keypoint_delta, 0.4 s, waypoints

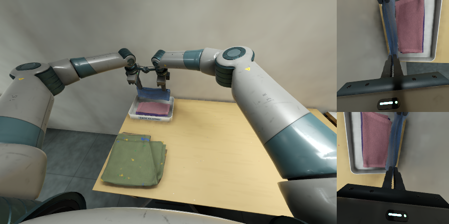R -31 488 655, 4 94 34, 10 -34 93, 7. L -203 487 674, 3 94 34, -10 34 -93, 5. Base. Head 5 48. Camera 1468, 0 75 66, 100 0 0

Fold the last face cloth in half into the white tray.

R497536491503497511502499502 L497537492501499506501498505 B500500500
